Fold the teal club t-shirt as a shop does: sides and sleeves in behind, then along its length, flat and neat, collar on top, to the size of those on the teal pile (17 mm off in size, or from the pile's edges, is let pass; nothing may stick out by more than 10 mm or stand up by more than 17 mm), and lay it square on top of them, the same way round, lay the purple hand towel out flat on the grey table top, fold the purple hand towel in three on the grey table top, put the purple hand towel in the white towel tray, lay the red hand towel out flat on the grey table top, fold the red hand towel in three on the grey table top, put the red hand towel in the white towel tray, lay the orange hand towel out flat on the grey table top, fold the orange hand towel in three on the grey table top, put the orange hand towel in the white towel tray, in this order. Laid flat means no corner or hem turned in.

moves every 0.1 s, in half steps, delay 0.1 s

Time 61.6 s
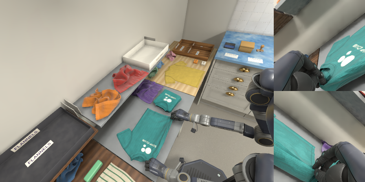C544 R554728402456585529429447546000t517549620i523559626m505555625r488550622l472552609e662683338 L502728322456585529571553453000t513434613i520455622m504451622r487451622l472449609e613683268

R518510490 L518508490
R516508490 L516508490
R516506488 L516506488
R516506490 L514506488
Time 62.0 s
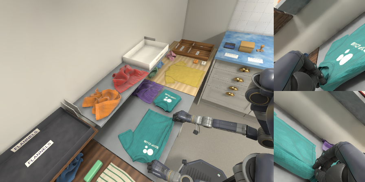C544 R558730400456585529429447546000t517549620i523559626m505555625r488550622l472552609e664681335 L505730320456585529571553453000t513434613i520455622m504451622r487451622l472449609e615681266

L508502492
hold
hold
hold
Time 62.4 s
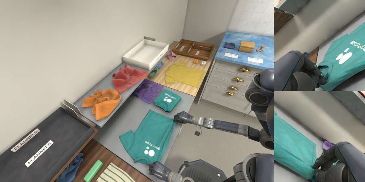C544 R559731399456585529429447546000t517549620i523559626m505555625r488550622l472552609e664680334 L507731319456585529571553453000t513434613i520455622m504451622r487451622l472449609e616680265

hold
R502500498
hold
Rt503523487i497478491m500491496 Lt505495497i499509495
R502500500498500500500t501513494i497484494m500494498r500502500l500502500 L502502500500500498500t504504503i500503498m501501500r500498500l500498500
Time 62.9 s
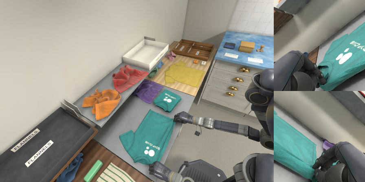C544 R559731398456585529429447546000t516549620i521559626m504555624r488550622l472552609e664680334 L507731319456585529571553453000t514434613i521455622m504452622r487451622l472449609e616680265

R502502500t500496501i500494498m500501500r500507500l499506500 L502502500498500498500t502521509i500493502m500494502r500493500l500495500
R500502500498500498500t500487504i502499499m500504501r500508500l500507500 L502502500498500498500t500530511i499487504m500490503r501492500l500493500
Rt499483504i500501499m500507501r500508500l501507500 L502502498498500498500t500531511i500486504m500488503r500492500l500494500
R502500500498500498500t499486503r500505500l501506500 L500502498498500498500t501531512i500482504m500486504r500494500l500492500
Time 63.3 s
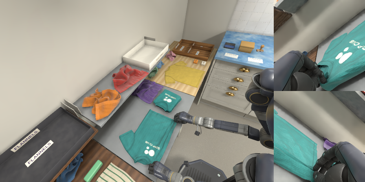C544 R559731399457586528428449547005t516538624i521558625m504558625r488558622l472559609e665680335 L507732319457586528572551453000t514437612i521453622m504450622r488443621l472443609e616680266

R502500498498500496500t499492501i500505500m500505500r500505500l500506500 L500500500498500496500t501531512i500481504m500488503r500495500l500493500
Rt500497500i500503500l500504500 Lt501532512i500477504r500495500l500494500
R500498500t500497500i500504500m500504500r500505500l500504500 Li499475505m500489503
R500498500500500498500r500503500l500503500 L502498500500500498500t500533512i498469505m500488503r500496500l500496500
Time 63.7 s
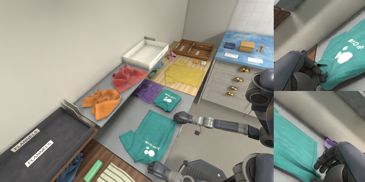C544 R560731398459587527427450548018t515530625i521563625m504563625r488563622l472565609e666681336 L507732319459587527573549452000t514436612i521451621m504447622r487437621l472435609e616681268

R500498500498500498500t500496500i500504500m500504500r500504500l500504500 Lt500534513i499468506r500498500l500498500
R500498500498500498500 L500498498498500498500i497462504m500488503r500496500l500496500
Rt500496500i500504500m500504500r500504500l500504500 Lt500534513i499474505r500499500l500499500e498502498
R500498500500502498500i500503500 L500498500498500498500t499537513i500479504m500486504r500496500l500496500
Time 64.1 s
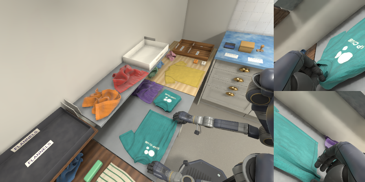C544 R559731399460588526427452548026t515526625i521567625m504568625r487568622l472569609e666681338 L507731318460588526573548452000t513436611i521448621m503445621r487433621l472432609e616681269

R500498500498500498500 L500498500i500477505m501488504e496500492
Lt499537513i500480505m501488503r500497500l500497500e494500482
R502498498500500500500 Lt502525507i500494501m501493501e494502478
Rt500499500r500501500l500501500 L502498500t503507502i500504500m500499501r500502500l500501500e494502480
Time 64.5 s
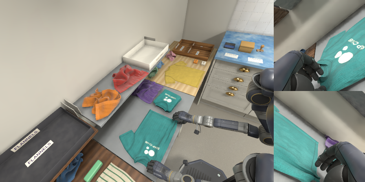C544 R559731399461588526426453549029t515525625i521569625m504569626r487570622l472571609e666681339 L507731319461588526574547451026t513472624i521429626m504432625r487430621l472429609e615681266

R500496500498500498500i500501500m500501500 L500494502498502498500t502505501i500501500m500498501r500499500l500499500e498500500
R498492500496500494500e510504530 L500490500496500494500m500498500e502500526
R498492502496500494500e508504526 L498492500496498494500e502502520
Re504502512 L500496500498500496500e496502498
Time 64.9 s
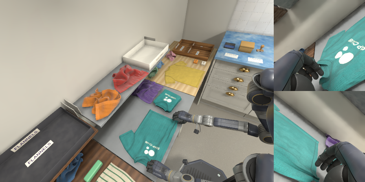C544 R559730399463590524425456550031t515524625i521570625m504570626r487570622l472572609e668682343 L507730319463590524575543451031t515476625i521430626m504430625r487430621l472428609e615681268

R502498500 Le494502484
R500494498500500498500t500499500i500501500r500501500l500501500 L500496500t500501500i500499500r500499500l500499500
R500484500498500494500 L500486502498500496500
R498476502494500492500t500498500i500501500m500501500r500501500l500502500 L498476502494500492500t500501500i500499500m500499500r500499500l500498500
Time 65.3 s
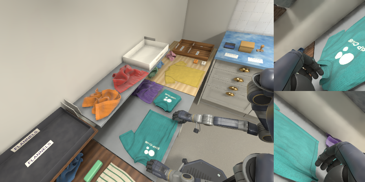C544 R559728399466591523424459550032t515524625i521571625m504570626r487571622l472573609e668682345 L507729319465591523576542450033t515477625i521429626m504430625r487429622l472427609e615681268

R496470504494500490500i500501500r500501500 L496468502492500490500i500499500e494506520
R496464504494500490500t500498500i500501500m500502500r500502500 L496464504494500490500t500502500i500499500m500498500r500499500e486508508
R494462502494500490500i500501500r500501500 L494462502494500490500i500499500r500499500
R496466500494500492500 L494466500494500492500
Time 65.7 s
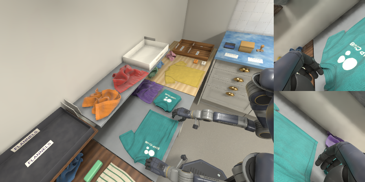C544 R558721399473594518421467552035t514522625i521572625m504572626r487573622l472574609e667684350 L506721319472594518579533448035t514478625i521428626m504428625r487428622l472426609e613683272

R498482500 L498482500
R500494500 L502494500
hold
hold
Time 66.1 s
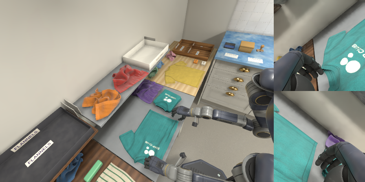C544 R558719399474595517421469552036t514521625i521572625m504572626r487573622l472574609e666684351 L505719320474595517579531447036t514479625i521428626m504427625r487427622l472426609e612684272

R482500510498500496500 L482500512498500496500
R462500522496500492500 L462500524496500492500
R450500528494500490500 L452500528494500490500
R450500528494500490500 L452500528494500490500t501499500m500501500
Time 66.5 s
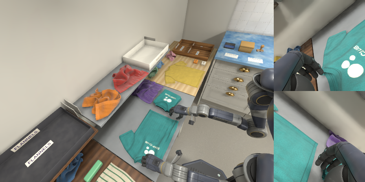C544 R550719404480597513419476554036t514521625i521572625m504572626r487573622l472574609e655689355 L498719325480597513581524446036t514479625i521428626m504427625r487427622l472426609e600688273

R454498526494500490500 L454498528494500490500
R456496524494500490500 L456496528494500490500
R456496526494500492500 L458496528494500492500
R456498526494500492500t501501500i500499500m500499500 L456498528494500492500
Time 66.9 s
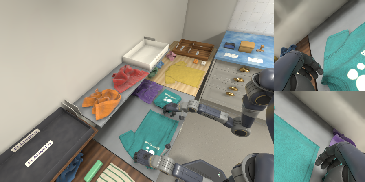C544 R541719409486599509418484554036t514521625i521572625m504572626r487573622l472574609e639692360 L489719330486599509582516446035t515478625i521428626m504428625r487427622l472426609e581692272

R456498526494500490500 L456498528494500490500
R454498528494500490500 L456498528494500490500
R454498528494500492500 L456498528494500492500
R456498526494500492500r500499500 L456498530494500492500i500501500r500501500
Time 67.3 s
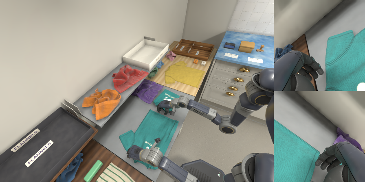C544 R531719415494600504417493555034t515522625i521571625m504572626r487573622l472574609e623691365 L479719336494600504583507445035t515478625i521428626m504428625r487427622l472426609e562691272

R456498526494500490500 L458498528494500492500
R458498524494500492500 L460496526494500492500
R476496514496500496500 L476496516
R494498504 L494498504500500498500
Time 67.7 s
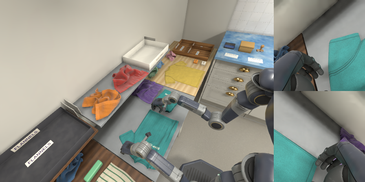C544 R522719420500600499416500555034t515522625i521571625m504572626r487572622l472574609e611688370 L470719341500600500583500445034t515478625i521429626m504428625r487428622l472426609e549687276

hold
hold
hold
hold
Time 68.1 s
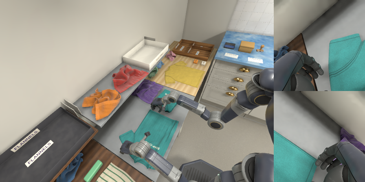C544 R522719420500600500416500555034t515522625i521571625m504572626r487572622l472574609e611688370 L471719341500600500583500445034t515478625i521429626m504428625r487428622l472426609e549687276

hold
L500498500
R502498498
hold
hold
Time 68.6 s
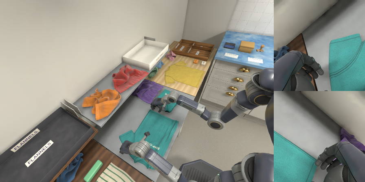C544 R522719420500600500416500555034t515522625i521571625m504572626r487572622l472574609e611688370 L470719341500600500583500445034t515478625i521429626m504428625r487428622l472426609e548687276

hold
R506514496 L510514500l500501500
R512528494m500499500l500499500 L518528502t500499500m500501500
R514532492 L522532504
R512528492t500501500i500499500r500499500 L520528502
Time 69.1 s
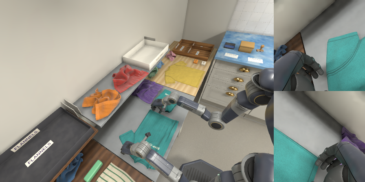C544 R524723419500600500416500555034t515522625i521571625m504571626r487572622l472574609e614689369 L473723342500600500583500445034t515478625i521429626m504429625r487428622l472426609e551688275

R510526492 L516526502
R508524494 L514524502
R508522496 L510520500
R506516498 L506516500
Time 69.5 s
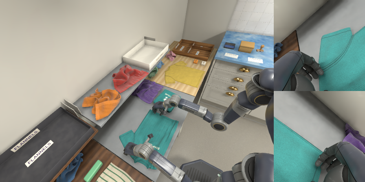C544 R525729417500600500416500555032t515523625i521570625m504571626r487571622l472573609e616690368 L476729342500600500583500445033t515477625i521429626m504429625r487428622l472427609e555689275

R504514498 L504514500
R502514500 L504514500
R502512500 L502512500
R502510500 L502510500
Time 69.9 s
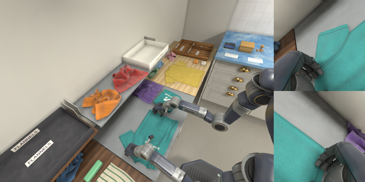C544 R526733417500600500416500555032t515523625i521570625m504571626r487571622l472573609e617690368 L476733342500600500583500445033t515477625i521429626m504429625r487428622l472427609e555689275

R502510498 L502510498
R502508498 L502508498
R502506500 L502506498e492498494
R502504500 Li500501500e492498496
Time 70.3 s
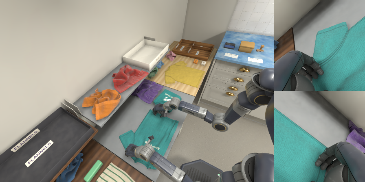C544 R526734417500600500416500555032t515523625i521570625m504571626r487571622l472573609e617690367 L476735342500600500583500445033t515477625i521429626m504429625r487428622l472427609e555689274

hold
L502506500
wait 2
Ri500501500
Rt500501499r500497500l501496500 Lt500498499i500502499r500504500l500504500
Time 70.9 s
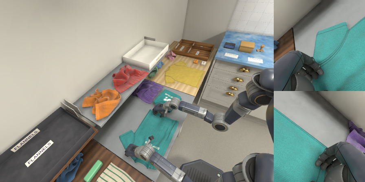C544 R526735417500600500416500555032t515523625i521570625m504570625r487571622l472573609e617690368 L476735342500600501583501445033t515477625i521430626m504430625r487428622l472427609e555689274

Rt500507498i500497499m500498499r500494500l501494500 Lt500493499i500504499m500501500r500507500l500507500
Rt501513497i500494499m500496499 Lt501487497i500507498m500503499
R502504498t501517496i500492498m500495498l500497500 L502504498t501484496i500508498m500504499
Rm500497499 Lt501487496m500504499r500502500
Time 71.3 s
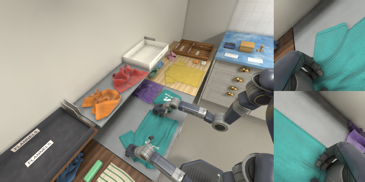C544 R526735417500600500416500555013t516537621i521564624m504566624r487565622l473567609e617690367 L476735342500600500583500445013t516463621i521437623m504433624r487435622l472433609e555689274

Rt500508498i500495499m500497500r500498500l500498500 Li500505500l501501500
Ri500496500l500497500 Lt500496499m500502500r500502500l501502500
Rt500503500m500498500r500498500 Lt500497500i500503500m500502500r500502500l500503500
Rt500503500i500496500m500497500r500497500l500497500 Lt500497500i500503499m500502500r500503500
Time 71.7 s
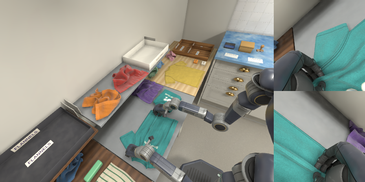C544 R526735417500600500416500555005t516542620i521560623m504564624r487563622l473565609e617690367 L476735342500600500583500445005t516458620i521440624m504436624r487437622l473435609e555689274

Rt500503499r500497500 Lt500496500i500504499m500503500r500503500l500503500
Rt500504499i500496499m500497500r500497500l500497500
Rt500504499i500496499m500497500r500497500l500497500 Lt500496499i500504499m500503500r500502500l500502500
Lt500495498i499505499r500502500l500502500
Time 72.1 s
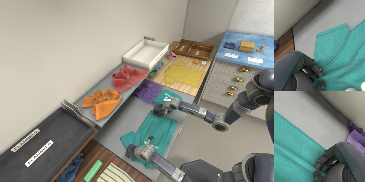C544 R526735417500600500416500555001t516543620i521559624m504560624r487560622l472561609e617690367 L476735342500600500583500445003t516457621i521441624m504438624r487440622l472438609e555689274

Rt500504499i499495499m500498500r500498500 Lm500503500r500502500l500502500
Rt500505499m500498500l500499500
Rr500498500l500499500 Lt500494498i500506499r500501500l500501500
Rt500506498i500494498m500497499l500498500 Lr500501500l500501500
Rr500498500 Lm500502499r500502500l500502500
Ri500493498 Lt501493498i500507498m500503500
Rl500499500
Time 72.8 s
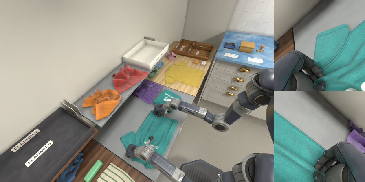C544 R526735417500600500416500555000t516544621i521559624m504558624r487556622l472557609e617690367 L476735342500600501583500445002t516458622i521442625m504441625r487444622l472442609e555689274

Lr500501500
Rt500507498 Lt500491497m500503499r500501500l500501500
hold
Rm501497500 Li499508498m500503499r500501500
Ri500492498r500499500l500499500 Ll500501500
Lm500504499r500501500
Rt500508497m500496499r500499500 Lt501490497r500501500l500501500
Rr500499500l500499500 Lt501490496i500509497r500501500
Ri499491497r500499500 Lt501489496r500501500l500501500
Rr500499500 Lm501504499r500501500
hold
R502502500t500509496i500491497 L502502498
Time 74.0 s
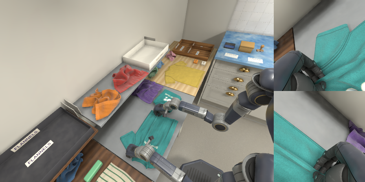C544 R526735417499600500416500555000t516543622i520558625m504557625r487554622l472556609e617690367 L476735342500600501583501445001t516458622i521442625m504442625r487447622l472445609e555689274

R506494500 L504496496m500504498
R508486498 L508488494l501501500
R510480496 L508480492r500501500
R512476494 L508476492
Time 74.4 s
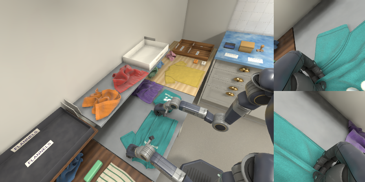C544 R527733417500600500416500555000t516543622i521558625m504557625r488553622l472556609e618690367 L477733341500600500583500445001t516458622i521442625m504443625r487447622l473445609e556689274

R512476494 L510474492
R510476494 L512476492
R512474492500500498500 L512476492498500498500
R514472492498500494500 L512474492496500496500
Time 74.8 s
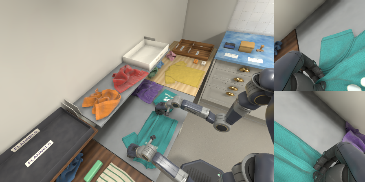C544 R529727415500600500416500555000t516543622i521558625m504557625r488553622l472556609e619690366 L479727340501600500583499445001t516458622i521442625m504443625r487448622l473446609e558690273

R514472492496500494500 L514470490496500496500
R514470490496500496500 L516468490496500494500
R518470490496500496500 L518470490
R518470488496500494500 L518470490498500496500
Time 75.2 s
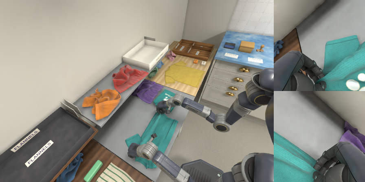C544 R532721413504600497417505555000t516543622i521558625m504557625r488553622l472556609e619690367 L482721338504600497583495445001t516458622i521442625m504443625r487448622l473446609e557690273

R518470488 L518470488496500494500
R518472488498500496500 L516470488496500494500
R518474488496500494500 L518474488
R518474488l500499500 L520476488498500496500
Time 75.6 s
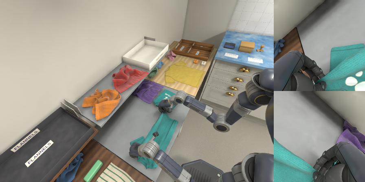C544 R536715411508600495417510555000t516543622i521558625m504557625r488553622l472556609e619690367 L486715335507600495583491445001t516458622i521442625m504443625r487448622l473446609e557689273

R520476488498500496500 L520476488496500496500
R522476488498500496500 L520474486496500496500
R520476488498500496500 L520476486498500496500
R520478486496500496500 L520478486498500496500
